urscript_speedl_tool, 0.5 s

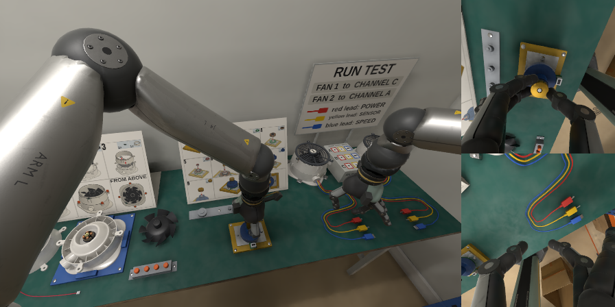R 361 525 320, 1 100 -1, 94 -1 -34, 34, tips 0 -27 145, 23 102 129, 0 25 147, -23 102 129. L 57 577 291, 0 100 -1, 28 -1 -96, 20, tips 0 21 144, 23 -9 146, 0 -17 145, -23 -87 140. Base. Camera 657, 0 68 74, 100 0 0

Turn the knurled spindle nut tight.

speedl(in_tool([0.000, 0.000, 0.000, 0.00, 0.00, 0.00]), a=5) # right
rq_move(186) # right
set_thumb([0.000, 0.000, 0.000]) # right
set_index([0.000, 0.000, 0.000]) # right
set_middle([0.000, 0.000, 0.000]) # right
set_ring([0.000, 0.000, 0.000]) # right
speedl(in_tool([0.001, -0.002, 0.002, 0.00, 0.00, 0.59]), a=5) # left
rq_move(242) # left
set_thumb([0.000, 0.000, 0.000]) # left
set_index([0.000, 0.000, 0.000]) # left
set_middle([0.000, -0.003, 0.001]) # left
set_ring([0.000, 0.012, 0.006]) # left
set_base([0.000, 0.000, 0.000])
